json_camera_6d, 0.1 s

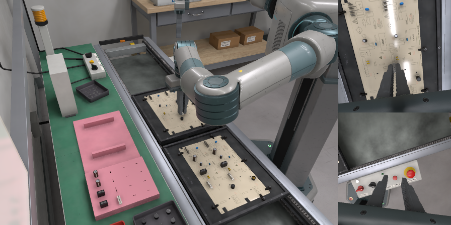R 48 -394 1332, -1 79 62, 4 -61 79, 36. L 52 -8 1075, -1 78 62, 91 -26 34, 7. Base. Camera 662, 1 -79 -62
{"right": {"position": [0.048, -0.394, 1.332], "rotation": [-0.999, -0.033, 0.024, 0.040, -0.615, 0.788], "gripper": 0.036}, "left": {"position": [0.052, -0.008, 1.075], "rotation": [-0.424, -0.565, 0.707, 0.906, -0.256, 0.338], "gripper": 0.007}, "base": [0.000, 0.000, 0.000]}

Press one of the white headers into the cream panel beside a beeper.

{"right": {"position": [0.047, -0.394, 1.332], "rotation": [-0.999, -0.033, 0.024, 0.040, -0.615, 0.788], "gripper": 0.036}, "left": {"position": [0.052, -0.003, 1.079], "rotation": [-0.424, -0.566, 0.707, 0.906, -0.256, 0.338], "gripper": 0.000}, "base": [0.000, 0.000, 0.000]}
